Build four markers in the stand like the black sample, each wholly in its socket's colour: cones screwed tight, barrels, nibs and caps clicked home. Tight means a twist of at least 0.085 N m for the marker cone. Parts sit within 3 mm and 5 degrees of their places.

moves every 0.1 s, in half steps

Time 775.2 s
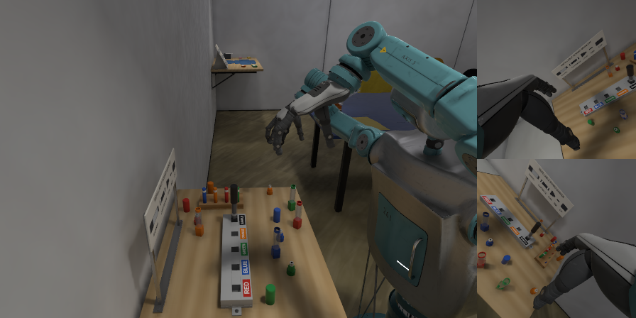C526 R542599497500600500402500482096t515488623i524605624m506606625e594596551 L535562396500600500598500518096t515512623i521394624m504394625e589540338

hold
hold
Ri501500500
Ri502500500m501500500
Rm502500500
Rm502500500
hold
Ri501500500
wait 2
R500496500 L502496501
R502486501e504486501 L502486501e487502500
R504472501e510470501 L504472501e482496503
R504460501499500502500e516452503 L504460501499500502500e486486506
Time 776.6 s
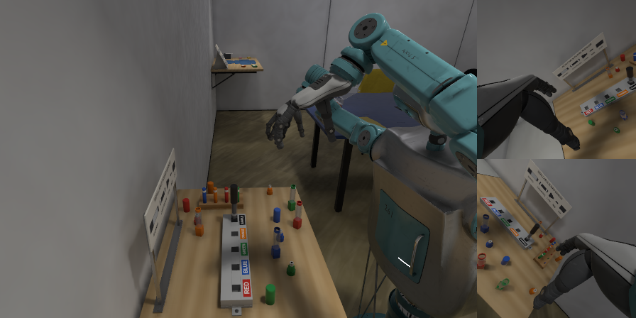C526 R543595497500600500402500482096t515488623i524605624m506606625e595592551 L536558396500600500598500518096t515512623i521394624m504394625e587540338

R502452501e520438502 L504452501e491480510
R500446500e522428503 L502446501e493476515
R500454500e520438502 L500454500e496474511
R500460500e518444502 L500460500e498472508
R500458500e520438502 L500458500e500470508
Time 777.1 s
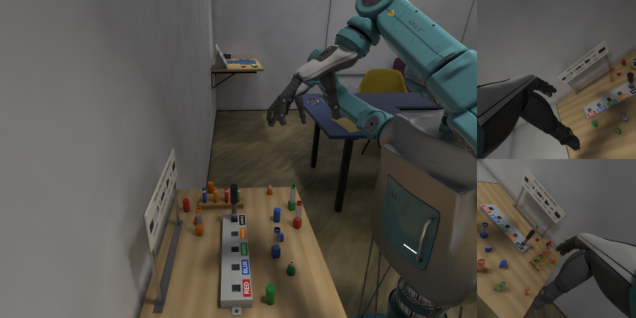C526 R543582497499600500402499482096t515488623i524605624m506606625e601575552 L536545396499600500598501518096t515512623i521394624m504394625e586533341

R500456500e520434502 L498456499e501468509
R500456500e520436502 L498458499e501468509
R498460499e518438502 L500458500e502470507
R498460499e519438500 L500460500e500470508
R500458500e521434500 L498458499e500470508
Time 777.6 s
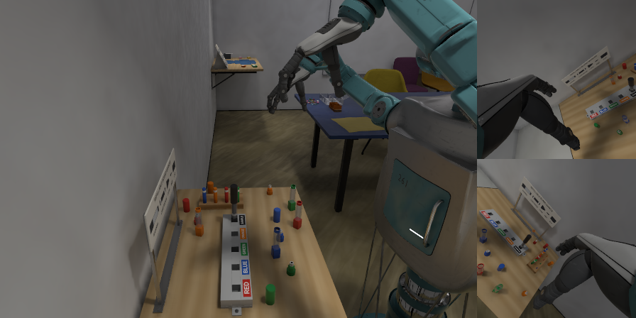C526 R543570497500600500402500482096t515488623i524605624m506606625e607558552 L536534396499600500598501518096t515512623i521394624m504394625e586525343

R500456500e519432500 L498458499e501468509
R500456500e520432498 L498458499e499470510
R498460499500500500500e517436499 L498460499e497472510
R498462499e515438498 L497462501e497474510
R498468499e513444500 L497470501501500498500e494478506
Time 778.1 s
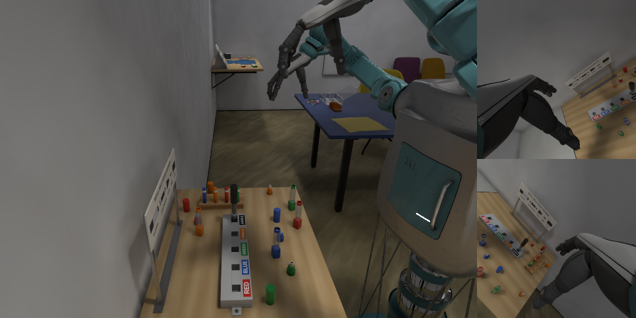C526 R543560497500600500402500482096t515488623i524605624m506606625e612540552 L536523396499600500598501517096t515512623i521394624m504394625e586517346

R498480499e509458499 L496482499e491492508
Le490504505
hold
R498498499500500500500
hold
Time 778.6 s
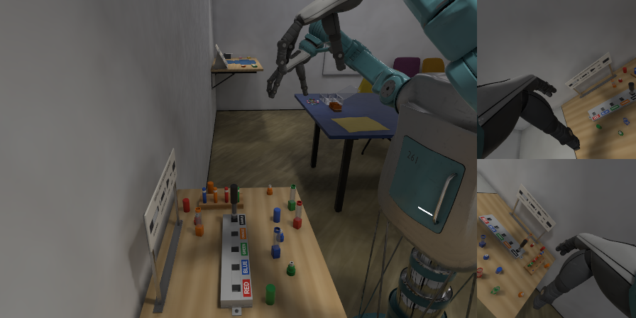C526 R542558497500600500402500482096t515488623i524605624m506606625e613535552 L535522396500600500598500518096t515512623i521394624m504394625e584517347

hold
B500500501
B502501509
B504504524
B507507540
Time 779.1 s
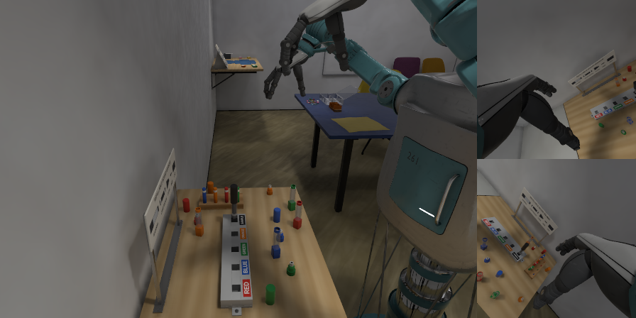C526 R538558491500600500403500477096t515488623i524605624m506606625e608534550 L536521390500600500597500522096t515512623i521394624m504394625e586517344

B509509554
B511511563
B512511567
B511511565
B510510559
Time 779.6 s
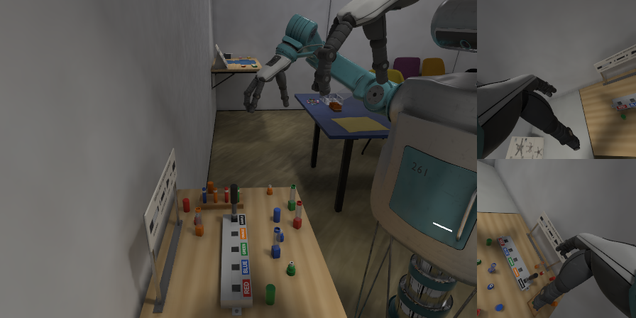C526 R521558455500600500411500455096t515488623i524605624m506606625e576534530 L543522356500600500589500545096t515512623i521394624m504394625e601517325

B508508549
B506506535
B503503518
hold
R501500504
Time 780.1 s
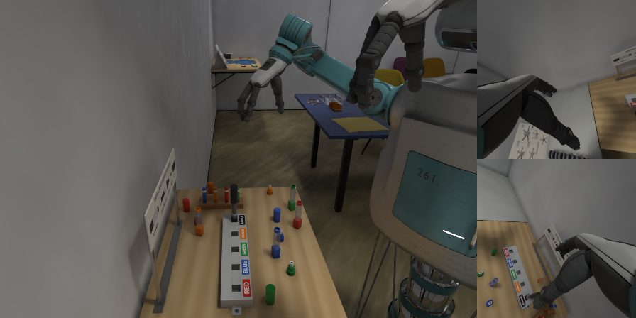C526 R517558441500600500415500447096t515488623i524605624m506606625e562534518 L547522344500600500585500552096t515512623i521394624m504394625e611517316

hold
hold
hold
hold
hold
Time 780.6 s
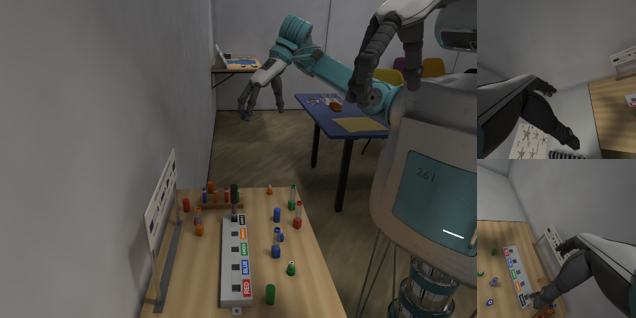C526 R517558441500600500415500447096t515488623i524605624m506606625e563535518 L547522344500600500585500552096t515512623i521394624m504394625e611517317

R504522495500492500500t500503501i500494501m500497500
R508548488500484500500t500508501i500488501m500491500
R510574482500476500500t500511501i500486501m500488500
R513590479500472500500t500512500i500488500m500488500e448658471
R514600475500468500500t500511500i500489500m500488500e467662465
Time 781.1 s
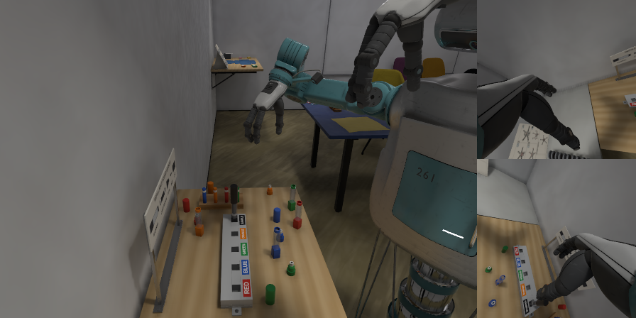C526 R519575437500600500426499432076t515500624i524589626m506593625e554558516 L547522344500600500585500552096t515512623i521394624m504394625e611517317

R515604479501468498500t500512500i500489500m500488500
R515604478500468500500t500513500i500489500m500488500
R515606478500468500500t500512500i500489500m500488500
R513606477500466500500t500511500i500495500m500488500
R513604479502466501500t500508500i500495500m500495500
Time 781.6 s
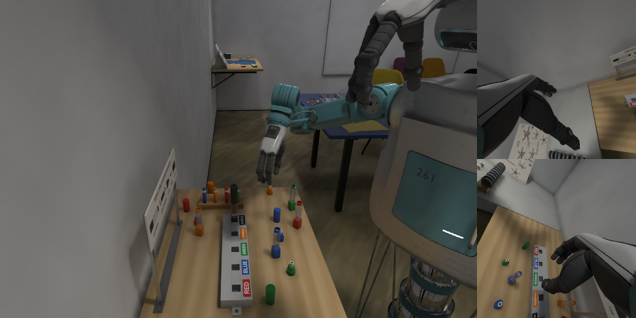C526 R523603431500600500450500413043t515517624i524575626m506575625e559587510 L547521344500600500585500552096t515512623i521394624m504394625e611517317

R513604479502468501500t500502500m500496500
R515604478500468500500t500503500
R513602479500468500500t500504499i500497499m500496499
R512596481500468500500t500501500i500499500m500499500
R509578484500474500500t500501500
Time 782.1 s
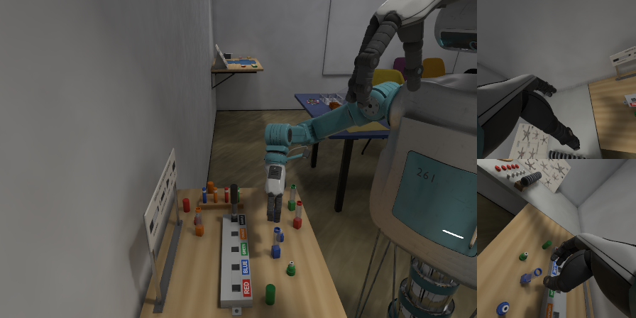C526 R527629426500600500477501403035t515522624i524571625m506572625e566597508 L547522344500600500585500552096t515512623i521394624m504394625e611517317

R507556490500482500500i500501500
R504530495
hold
hold
R499500502
hold
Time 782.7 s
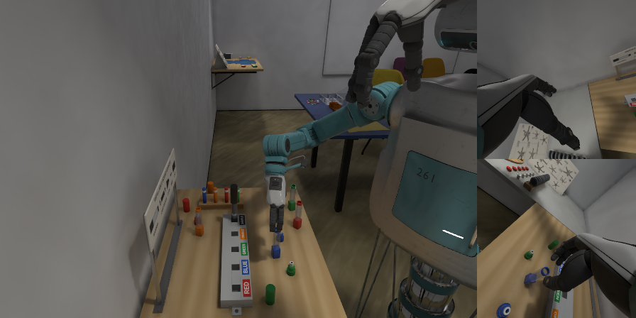C526 R527635425500600500482500402036t515522624i524572625m506572625e567600507 L547522344500600500585500552096t515512623i521394624m504394625e611517317

R500500500
hold
R500500500500498500500
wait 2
R501516498t500502500i500499500m500498500
R503532499t500505500i500496500m500495500
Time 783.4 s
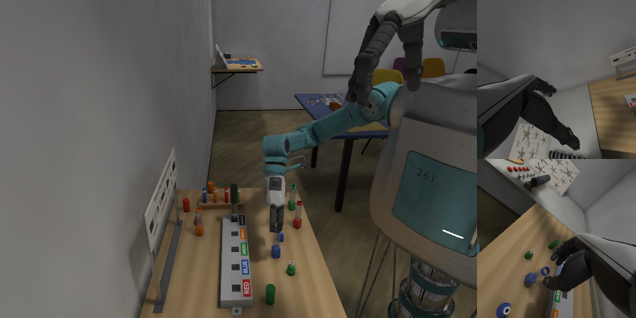C526 R527636425500600500483500401035t515522624i524572625m506572625e567600507 L547521344500600500585500552096t515512623i521394624m504394625e611517317

R503540499e519520493
R502538501t500504500i500496500m500495500
R500532500t500504500i500496500m500495500
R500522500t500504500i500496500m500495500
Rt500504500i500496500m500495500
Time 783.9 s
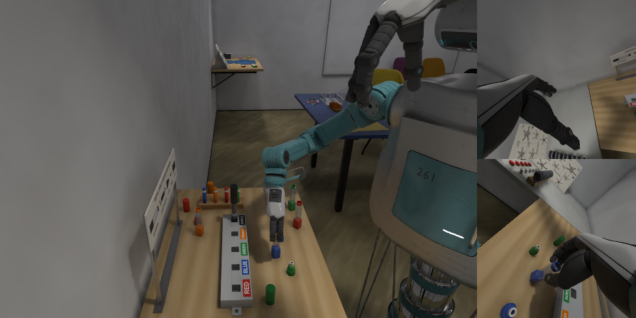C526 R527645425500600500483500401022t515528624i524566625m506564625e571604506 L547522344500600500585500552096t515512623i521394624m504394625e611517317

Rt500504500i500496500m500495500
Rt500504500i500496500m500495500
Rt500502500i500498500m500495500
Rt500499500i500501500m500495500
R500502500t500504499i499499500m500499499
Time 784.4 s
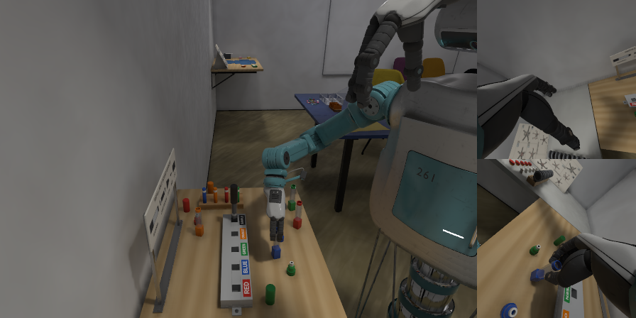C526 R528645425500600500483500401016t515530625i524563625m506558626e571604506 L547522344500600500585500552096t515512623i521394624m504394625e611517317

R500500500t500509498i499496499m500498498
R498488499500502500500t501515496i499493498m500496497
R491476495500504500500
R473466485500508500500t502515495i499492498m500493497
R456464474500512500500t502517494i499491497m500492496
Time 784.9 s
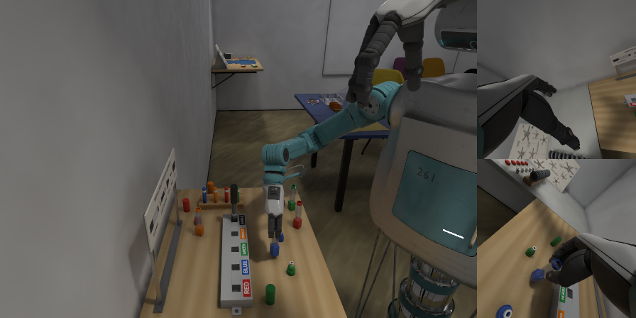C526 R525641423500600500480500402013t515533624i524563625m506558625e568603504 L548521344500600500585500552096t515512623i521394624m504394625e611517317

R438466464500514500500t502518494i498490497
R425468458498516499500t502518494i498489496m499491496
R418472454497518501500
R420478454499518502500t502519493
R429488459502516501500t503522492i498488496m500490496
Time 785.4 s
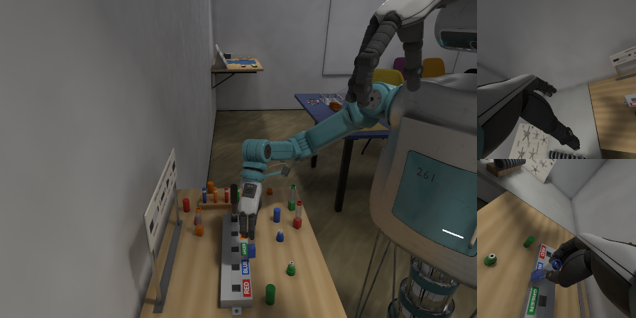C526 R506633412500600500466500406012t515533624i524562625m506557625e555604489 L547521344500600500585500552096t515512623i521394624m504394625e611517317

R440498465500514500500t503524490i498487495m500489495
R461510477499508502500t503525490i498486495
R482516490499504502500
R494512498
hold
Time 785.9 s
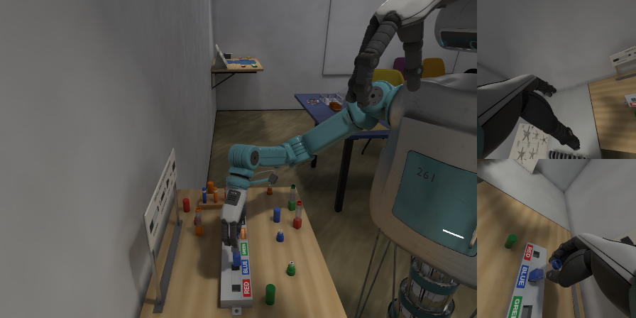C526 R497635407500600500459500409011t515534624i525562625m507557625e550605481 L547521344500600500585500552096t515512623i521394624m504394625e611517317

hold
hold
hold
R502508501496504505500
R501514503494504506500t504524490
R501516503496502505500
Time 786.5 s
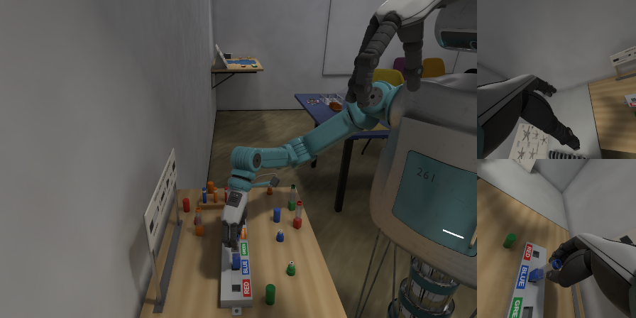C526 R497637407498600498458497409011t515534624i525562625m507557625e552606483 L547522344500600500585500552096t515512623i521394624m504394625e611517317

R499512502
R500510500
R500508500
R500506500
hold
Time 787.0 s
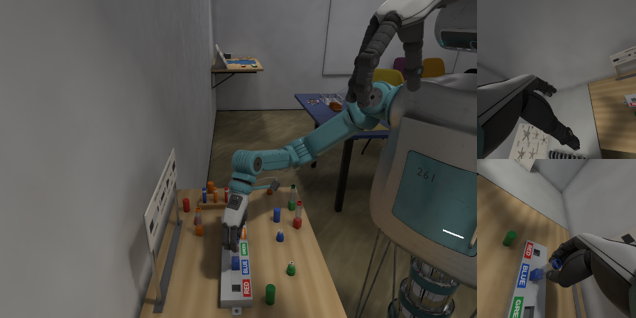C526 R497639407496600497458496409011t515534624i525562625m507557625e553607483 L547521344500600500585500552096t515512623i521394624m504394625e611517317

hold
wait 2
R500508500t505528488i496484494m498487493
R500514500
R502520501i497483494
R501526503t505528488
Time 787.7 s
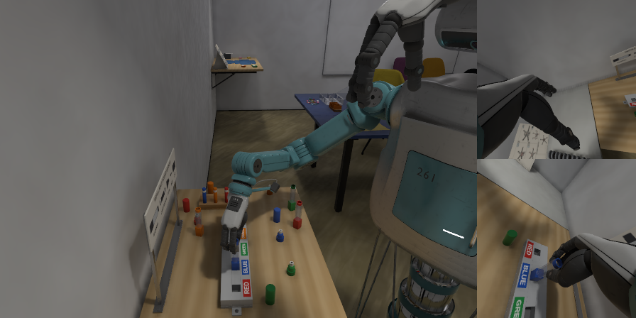C526 R497641407496600497458496410008t516535623i524564625m505553623e554608483 L548521344500600500585500552096t515512623i521394624m504394625e611517317

R501530503i497480493m501494497
R501524504
R503528505
R502532507i495478492m500496499
R504534508t502526489i496482494m500493497
